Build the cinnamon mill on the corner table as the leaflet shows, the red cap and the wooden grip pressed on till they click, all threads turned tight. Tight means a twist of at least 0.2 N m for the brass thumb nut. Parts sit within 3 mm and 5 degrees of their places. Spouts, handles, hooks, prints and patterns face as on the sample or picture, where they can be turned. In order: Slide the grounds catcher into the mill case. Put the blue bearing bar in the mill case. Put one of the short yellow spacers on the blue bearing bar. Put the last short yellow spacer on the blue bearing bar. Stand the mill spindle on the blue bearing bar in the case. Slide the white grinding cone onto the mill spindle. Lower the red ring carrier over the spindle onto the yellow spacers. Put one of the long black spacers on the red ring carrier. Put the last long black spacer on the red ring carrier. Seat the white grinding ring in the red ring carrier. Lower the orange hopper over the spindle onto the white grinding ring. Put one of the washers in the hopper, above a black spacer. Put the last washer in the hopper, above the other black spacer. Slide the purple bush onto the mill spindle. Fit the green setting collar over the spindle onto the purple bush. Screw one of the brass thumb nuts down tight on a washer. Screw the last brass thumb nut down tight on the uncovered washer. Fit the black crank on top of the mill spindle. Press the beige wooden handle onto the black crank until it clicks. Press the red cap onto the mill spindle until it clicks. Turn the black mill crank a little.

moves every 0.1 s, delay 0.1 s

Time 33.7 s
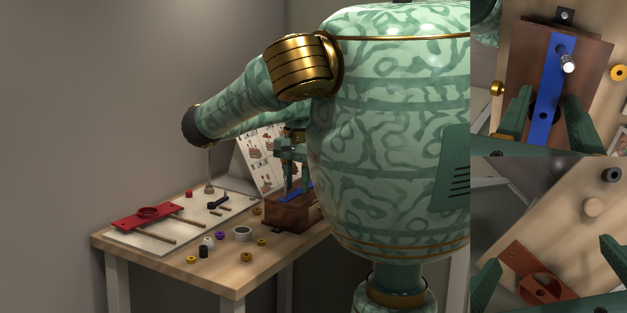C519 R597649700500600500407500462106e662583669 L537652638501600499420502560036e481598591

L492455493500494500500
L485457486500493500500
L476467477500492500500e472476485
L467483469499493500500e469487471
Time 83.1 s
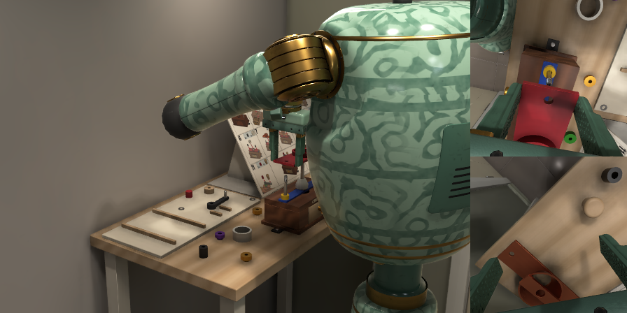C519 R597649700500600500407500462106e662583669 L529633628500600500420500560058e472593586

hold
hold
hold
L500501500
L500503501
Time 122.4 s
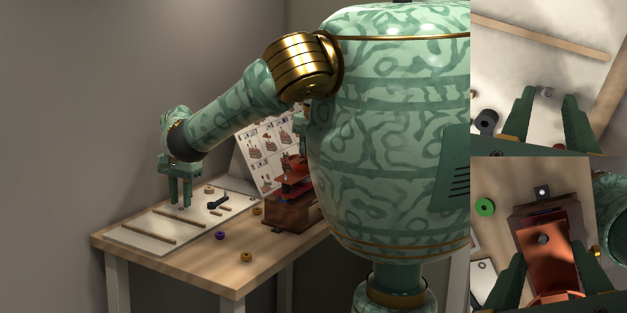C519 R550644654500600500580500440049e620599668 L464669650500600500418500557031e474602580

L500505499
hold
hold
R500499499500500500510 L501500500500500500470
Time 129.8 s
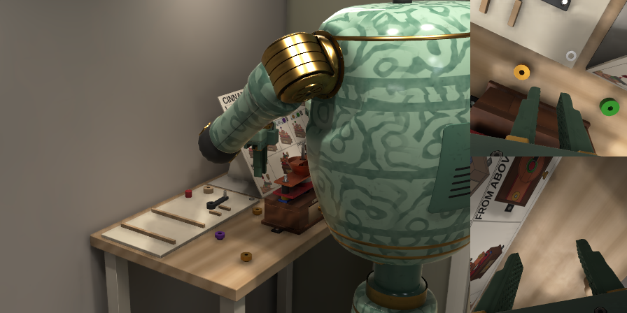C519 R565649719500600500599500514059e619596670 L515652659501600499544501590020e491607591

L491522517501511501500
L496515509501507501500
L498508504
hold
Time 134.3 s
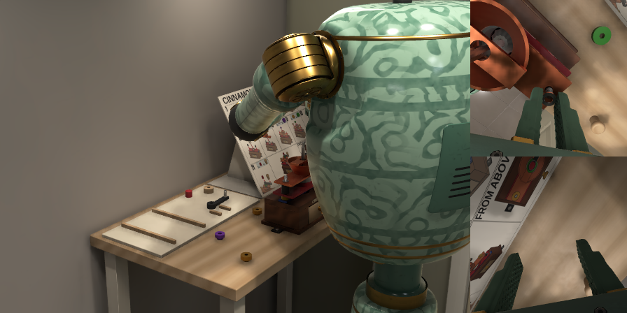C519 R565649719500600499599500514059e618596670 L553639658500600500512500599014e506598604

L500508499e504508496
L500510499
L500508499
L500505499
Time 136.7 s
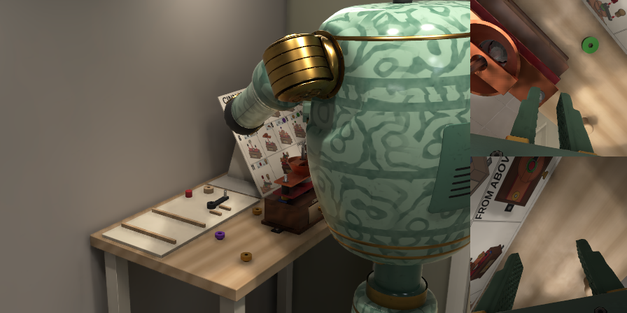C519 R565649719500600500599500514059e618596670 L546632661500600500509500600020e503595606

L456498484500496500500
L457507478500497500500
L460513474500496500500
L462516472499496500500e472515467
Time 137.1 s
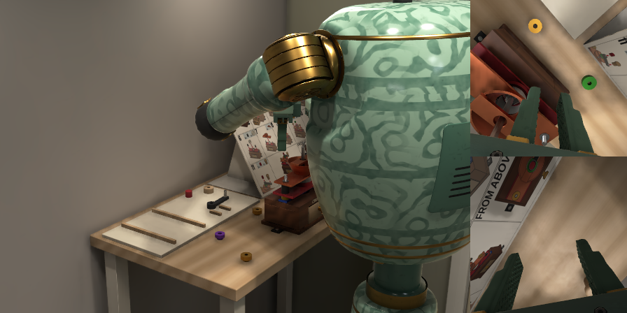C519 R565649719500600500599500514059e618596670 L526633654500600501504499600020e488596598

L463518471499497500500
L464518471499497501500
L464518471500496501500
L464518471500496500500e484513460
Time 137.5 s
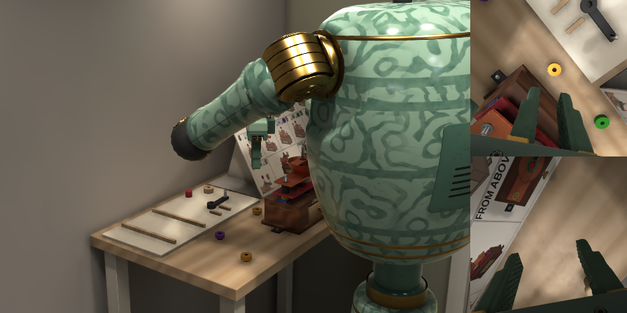C519 R565649719500600499599500514059e618596670 L510640642500600500498500600020e476602582

L465519470499496500500e488513460
L467521469499496500500
L471522467500496501500
L476524466500497501500
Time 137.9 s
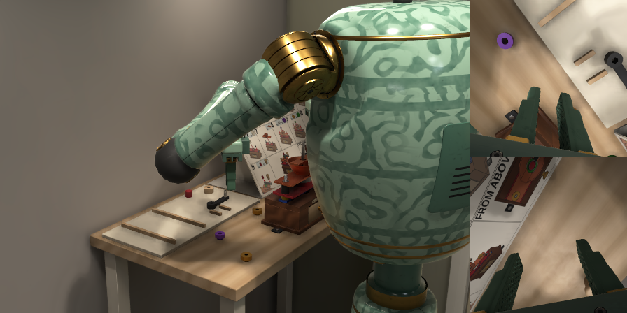C519 R565649719500600499599500514059e618596670 L494650628500600500492500600020e470608564

L485525465500497500500
L493525466500497500500
L500519475500497500500e505508473
L505512485
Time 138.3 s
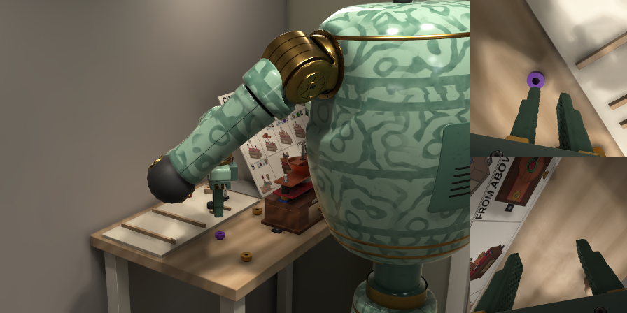C519 R565649719500600499599500514059e618596670 L488661614500600500487500599020e468610545

L504506493
hold
hold
hold
L501500500500500500520
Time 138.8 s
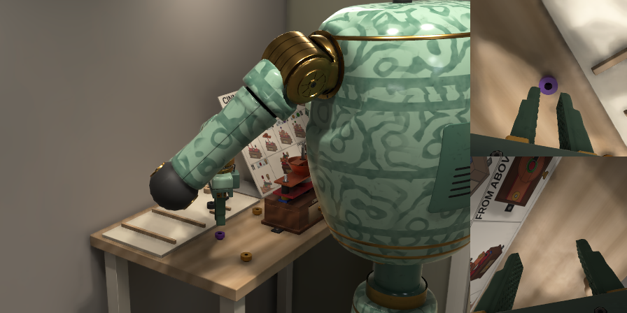C519 R565649719500600500599500514059e618596670 L490663611500600500486500599020e469612541

hold
hold
L500499499
L500500499500498500500
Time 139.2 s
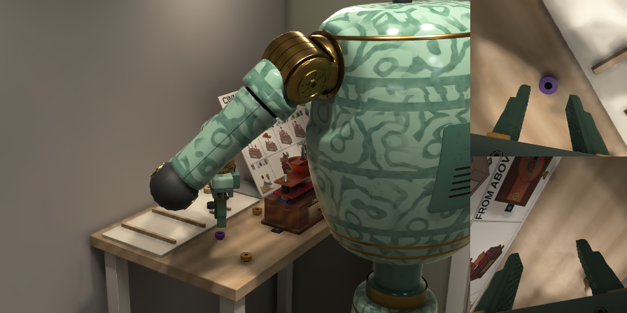C519 R565649719500600500599500514059e618596670 L490663611500600500486500599040e469612541

L500503499500496501500
L500506500500492500500
L500510500500487500500
L499511499500486500500
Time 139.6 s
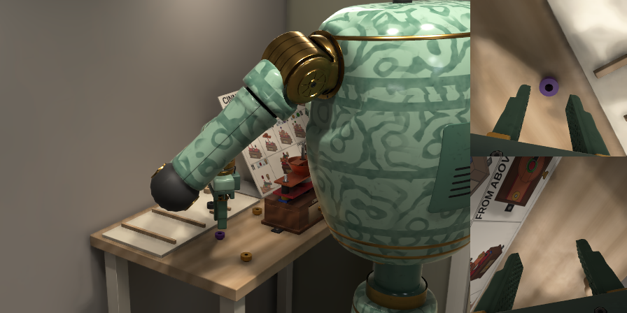C519 R565649719500600500599500514059e618596670 L490664611500600500479500598040e470613541

L500510499500487500500
L500510500500491500500
L500510500
L500508500
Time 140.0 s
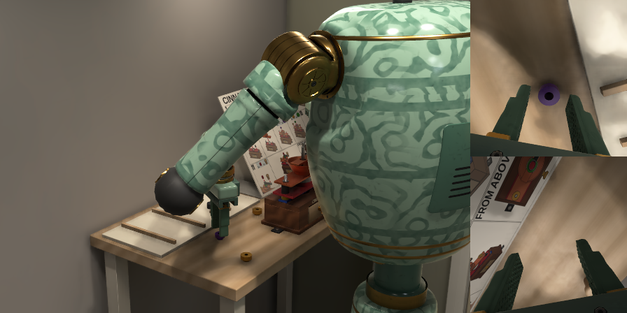C519 R565649719500600500599500514059e618596670 L490669611500600500461500592040e472615540

hold
hold
L500500499
hold
L500500500500500500460
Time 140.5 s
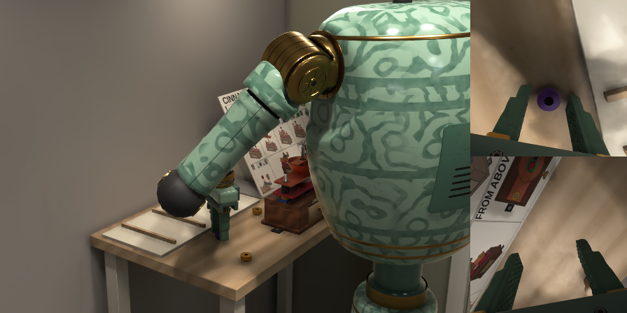C519 R565649719500600500599500514059e618596670 L490672611500600500461500592040e473615540

hold
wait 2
L500499499
hold
L501496500
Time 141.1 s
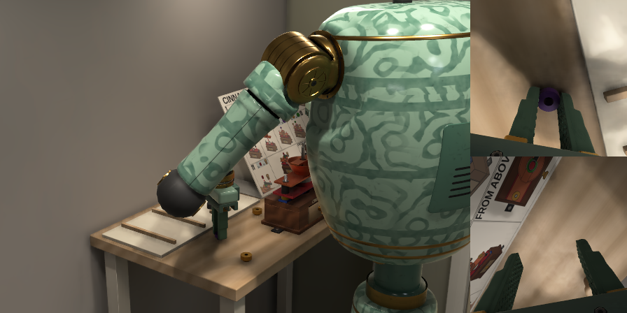C519 R565649719500600500599500514059e618596670 L489672611500600500461500592021e473615540

L502489501500499500500
L509480505500496500500
L518471511500493500500
L526466516499492500500
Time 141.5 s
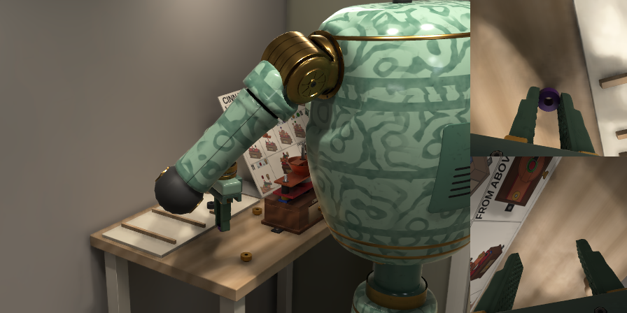C519 R565649719500600500599500514059e618596670 L494663613500600501455499589021e471614544

L529464518499492500500
L530464519500491500500
L531465520500490500500
L532465520500491499500e500481545
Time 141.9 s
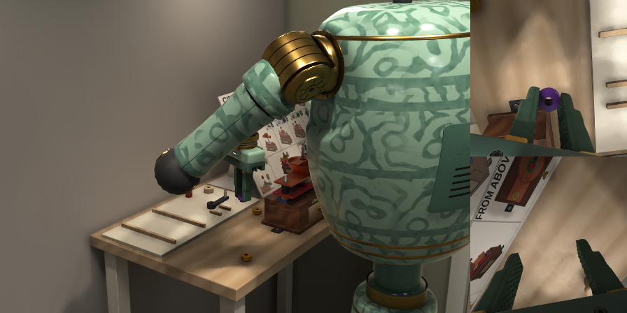C519 R565649719500600500599500514059e618596670 L505649621499600500445499584021e470611557

L532466520500491499500e502478545
L532466520500490499500e503473546
L532466520500490499500e506469545
L532466520500491499500e510467543
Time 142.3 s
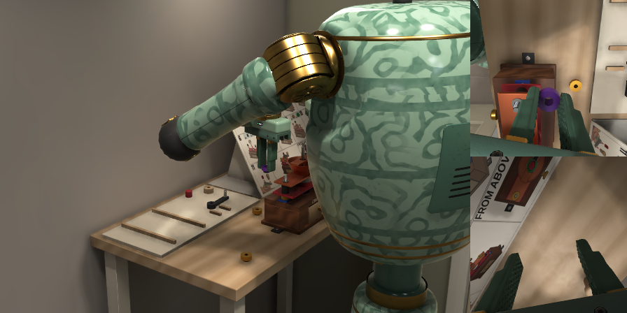C519 R565649719500600499599500514059e618596670 L519634630499600500434499575021e470600577

L532466520500491500500e514467541
L532467520500491500500e517468538
L532469520500491499500e520469534
L527477517500493499500e519477525
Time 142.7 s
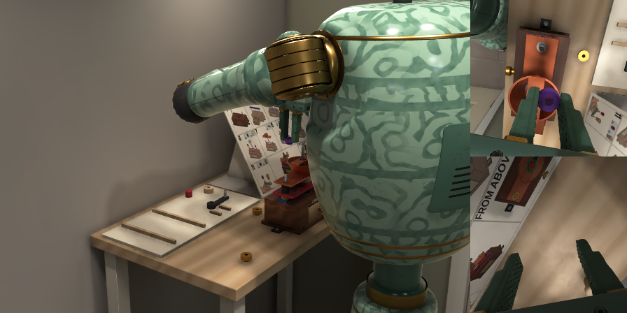C519 R565649719500600500599500514059e618596670 L534619639499600499424500565021e476585595

L519487512500495499500e515488516
L511495506
L504499502501499500500
hold
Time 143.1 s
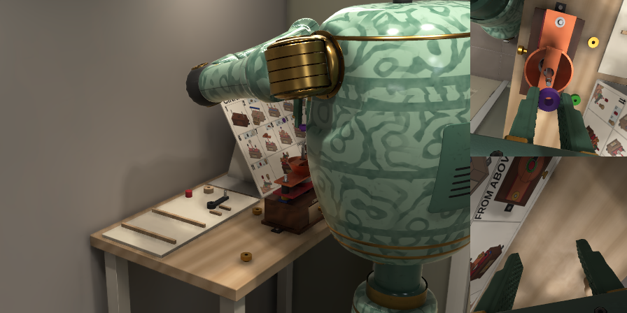C519 R565649719500600499599500514059e618596670 L541614643500600499420500560021e483578604

hold
L500507498
L500514498
L499514498
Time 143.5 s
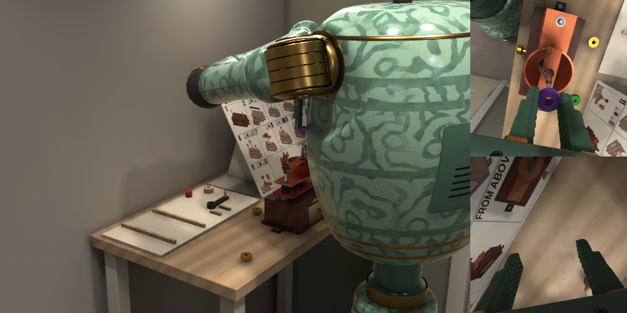C519 R565649719500600500599500514059e618596670 L541617643500600500420500560021e483579603

L499512499
L500510499
L501509500
L500514500e504515495
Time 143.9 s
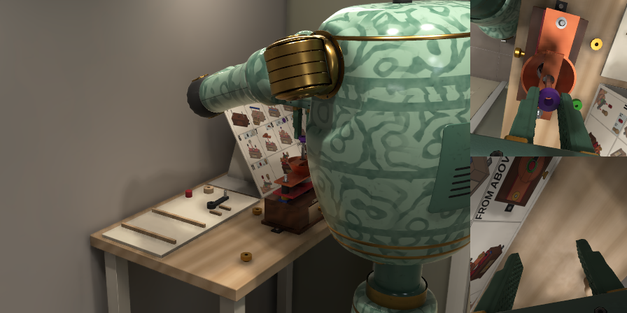C519 R565649719500600500599500514059e618596670 L541622643500600500420500560021e484584602

L500519499e505520493
L500521499e505520492
L500520499e505518493
L500514499
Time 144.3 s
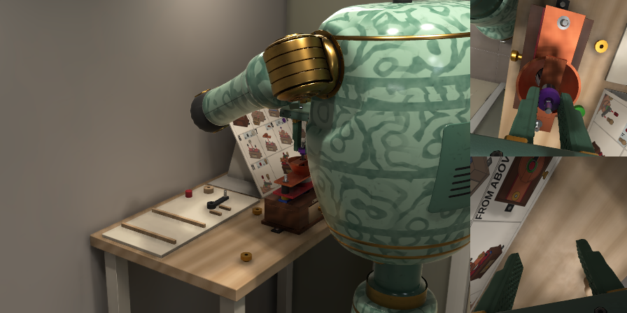C519 R565649719500600500599500514059e618596670 L541631643500600500420500560021e486592599

L500509500
hold
hold
hold
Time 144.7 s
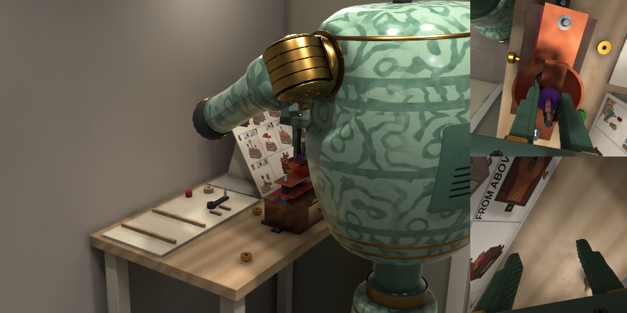C519 R565649719500600500599500514059e618596670 L541634643500600500420500560021e487596597

L500501499
L500502499
hold
hold
R496501494500500500484 L500501499500500500519
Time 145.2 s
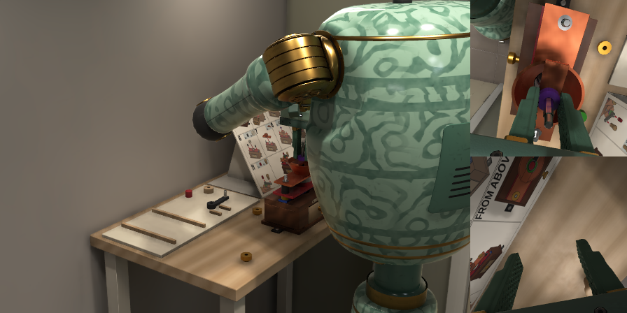C519 R565649719500600500599500514059e618596670 L541634643500600500420500560021e487596597

R490503486 L500500499
R482507476 L500493500
R476510468 L500484499
R473510463501500500500 L499473496500499500500
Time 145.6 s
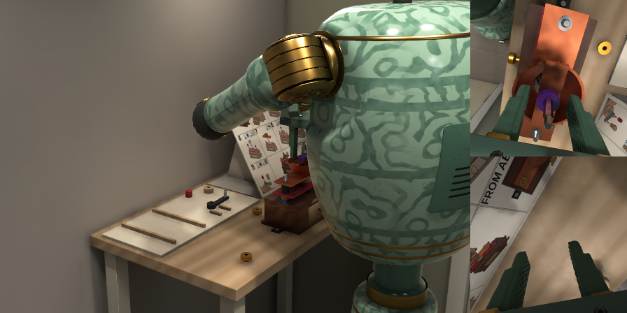C519 R561651713500600499599500514043e617598669 L541633643500600500420500560040e486595597

R472510461 L496469492500497500500e487474505
R471512460500500501500 L488486480500493500500e480488491
R471513460 L480508467499489500500e473505476
R472514462 L477520461499486500500e472514467
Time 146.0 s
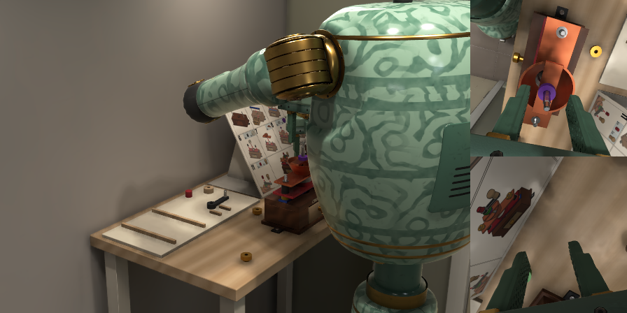C519 R548656696500600500599500514043e612604664 L538624638499600500417499555040e480587598

R475514466 L477523461500486500500e475516462
R483513477 L478524462500487500500e477516459
R491511487 L478525462499486500500e480516457
R496507494 L478525463499486500500e483515454
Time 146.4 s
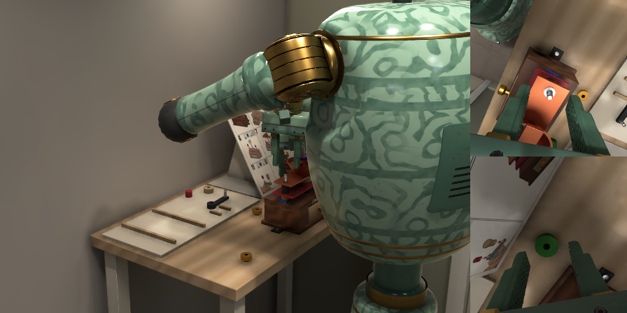C519 R537662682500600500599500514043e605607658 L528634621500600501407500537040e469593581

L478524463500487500500e486514451
L479524463500487500500e488512449
L479525463499486500500e491508447
L478525464499486500500
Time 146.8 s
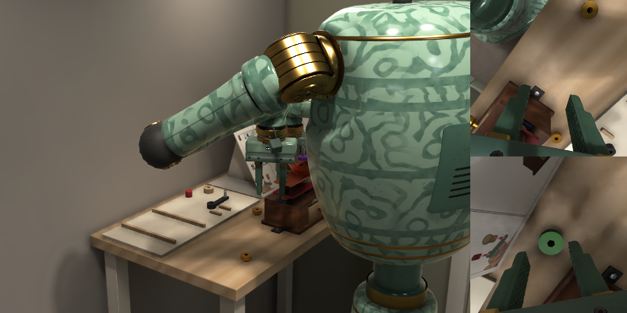C519 R536664681500600500599500514043e605608657 L518645605500600500401500516040e462600559

L479525464500487501500
L480526466500487501500
L482525470500488500500
L487521479500492500500
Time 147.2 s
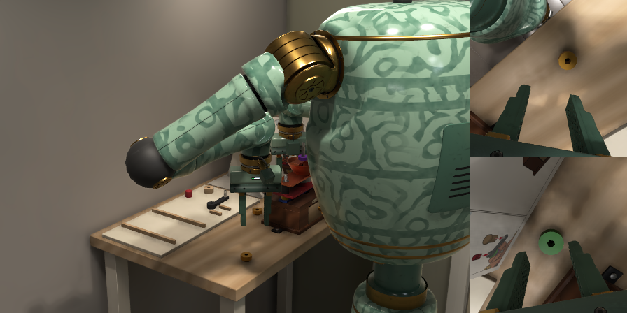C519 R536664681500600500599500514043e605608657 L508657589500600500400500495040e459599536

L493514489500495500500
L498507496500497500500
hold
L500500499
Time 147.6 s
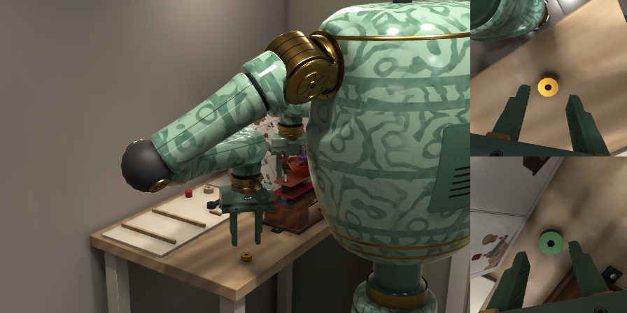C519 R536664681500600500599500514043e605608657 L504663583500600500401500486040e459597527

hold
R501500500500500500507
R501504500500498500500
R502509499500495500500
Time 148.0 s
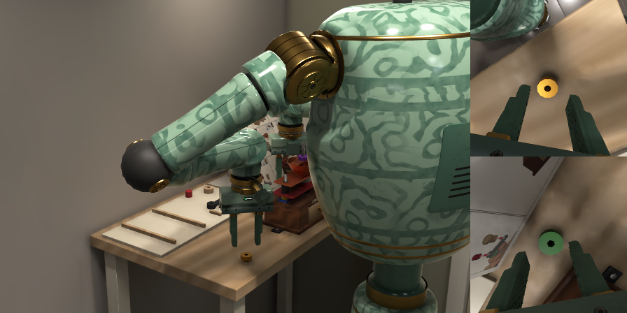C519 R537664681500600500599500514051e605608657 L504664583500600500401500486040e459597527

R502513499500493500500
R501516500500493500500
R501515500500496500500
R500511499
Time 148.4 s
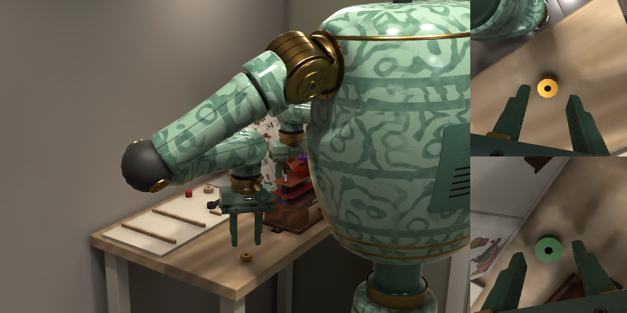C519 R537670681500600500597500523050e605609656 L504664583500600500401500486040e459597527

R500506499
hold
hold
hold
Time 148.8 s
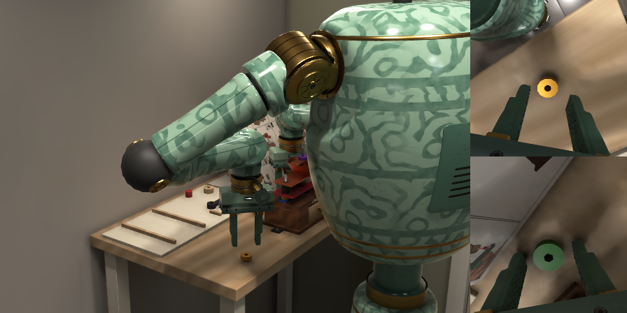C519 R537673681500600500597500524050e604610655 L504664583500600500401500486040e459597527

R500500500500500500460
R500500500500500500460
R500499500500500500467
hold
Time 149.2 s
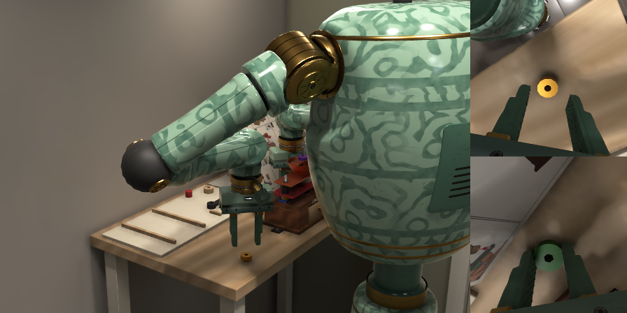C519 R537673681500600500597500524029e604610655 L504664583500600500401500486040e459597527

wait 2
R500495499
R501488499
R501477497
R501463492
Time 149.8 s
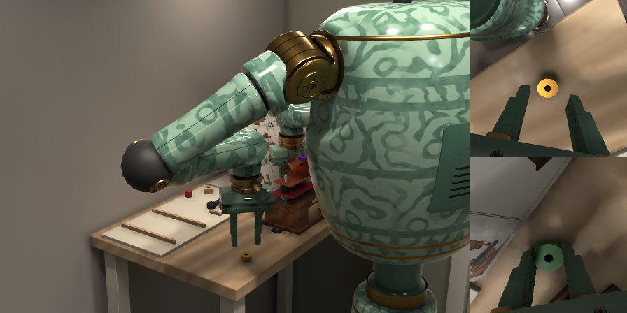C519 R537671680500600500597500524029e605610656 L504664583500600500401500486040e459597527

R502455486
R503453480
R504455476
R504456473500500500500
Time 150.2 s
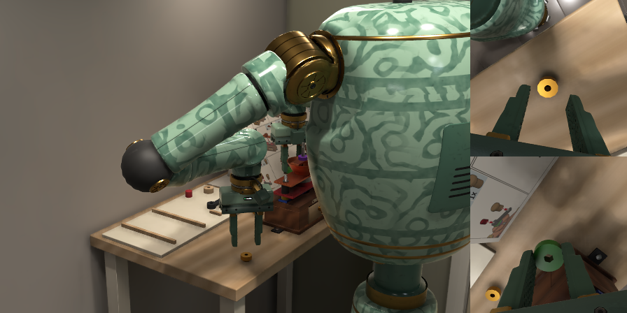C519 R538653674499600500597500524029e608607659 L504664583500600500401500486040e459597527

R504458470
R504459468
R504460467499501499500e494470517
R504460465
